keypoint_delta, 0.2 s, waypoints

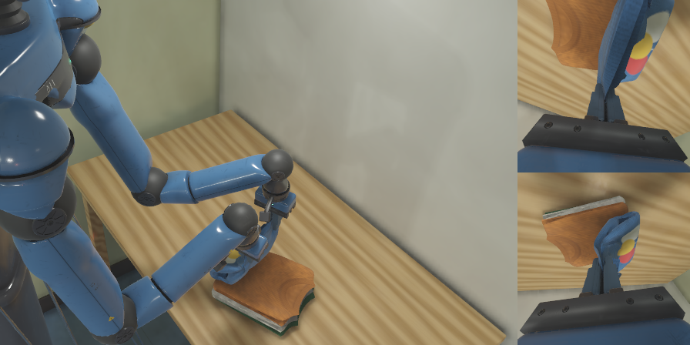R 37 1012 901, 12 92 38, -87 -9 49, 8. L 101 1013 1019, 4 99 14, -87 -3 48, 8. Base. Camera 2016, 4 64 77, 100 -6 0

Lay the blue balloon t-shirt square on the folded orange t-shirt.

R511504491491501503499501498 L511503490499500500491501504 B500500500
